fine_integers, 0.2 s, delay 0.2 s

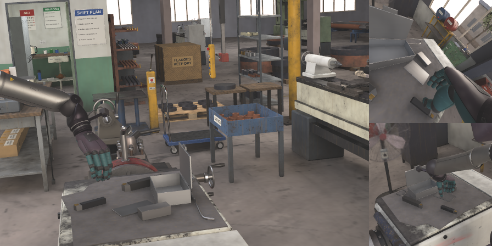R 492 -9 1339, 2 -2 -100, 48 -87 3, 34, tips 15 22 124, 21 71 125, 4 71 125, -12 72 122, -28 74 109. Camera 468 -1540 1824, 18 96 -22, 98 -20 -6
49211,-916,133853,30206,7793,247,3375,1493,2233,12439,2099,7069,12537,401,7148,12518,-1243,7178,12178,-2753,7368,10936

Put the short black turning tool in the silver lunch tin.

45214,-944,131125,30546,7170,-13,3370,1506,2210,12441,2103,7087,12541,405,7083,12566,-1246,7138,12180,-2746,7353,10935
